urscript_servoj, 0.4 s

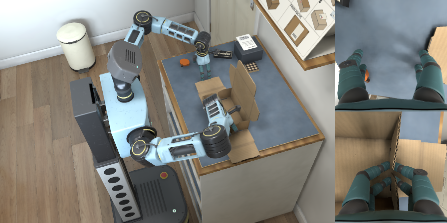R joints 115 25 -122 114 -101 67 -4, 475 -93 33, 38 -12 -92, 3 -99 14, 0, tips 19 -7 128, 19 6 126, -19 8 128, -19 -5 126. L joints 111 61 -119 103 -88 82 -50, 469 330 32, 0 12 -99, 2 -99 -12, 112, tips 19 65 132, 19 -66 131, -19 -66 131, -19 64 132. Torso joints 622. Base. Camera 70 -973 1422, 9 61 -78, 96 -26 -10
servoj([2.0104, 0.4420, -2.1327, 1.9845, -1.7621, 1.1774, -0.0711]) # right
rq_move(255) # right
set_thumb([0.019, -0.007, 0.128]) # right
set_index([0.019, 0.006, 0.126]) # right
set_middle([-0.019, 0.008, 0.128]) # right
set_ring([-0.019, -0.005, 0.126]) # right
servoj([1.9403, 1.0636, -2.0843, 1.7896, -1.5275, 1.4314, -0.8656]) # left
rq_move(0) # left
set_thumb([0.019, 0.065, 0.132]) # left
set_index([0.019, -0.066, 0.131]) # left
set_middle([-0.019, -0.066, 0.131]) # left
set_ring([-0.019, 0.064, 0.132]) # left
set_torso([0.622])
set_base([0.000, 0.000, 0.0000])

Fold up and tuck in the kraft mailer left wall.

servoj([1.9894, 0.4358, -2.1478, 1.9724, -1.7761, 1.1628, -0.0680]) # right
set_thumb([0.019, 0.007, 0.120]) # right
set_index([0.019, -0.014, 0.114]) # right
set_middle([-0.019, -0.016, 0.114]) # right
set_ring([-0.019, 0.014, 0.115]) # right
servoj([1.9508, 1.0568, -2.0747, 1.7860, -1.5159, 1.4508, -0.8671]) # left
set_thumb([0.019, 0.066, 0.131]) # left
set_index([0.019, -0.065, 0.131]) # left
set_ring([-0.019, 0.068, 0.130]) # left
set_torso([0.621])
